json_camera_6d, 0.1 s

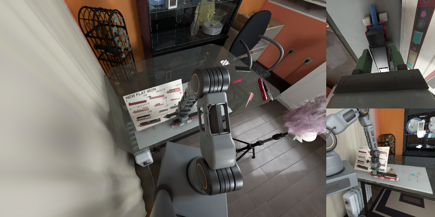R 131 87 859, -1 53 84, -38 -78 49, 47. Base. Head 12 58. Camera 828, 0 -53 -85
{"arm": {"position": [0.131, 0.087, 0.859], "rotation": [-0.923, 0.317, -0.217, -0.384, -0.783, 0.489], "gripper": 0.047}, "base": [0.000, 0.000, 0.000], "head": [0.208, 1.013]}

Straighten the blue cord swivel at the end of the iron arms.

{"arm": {"position": [0.121, 0.090, 0.856], "rotation": [-0.923, 0.317, -0.216, -0.383, -0.784, 0.489], "gripper": 0.047}, "base": [0.000, 0.000, 0.000], "head": [0.208, 1.013]}
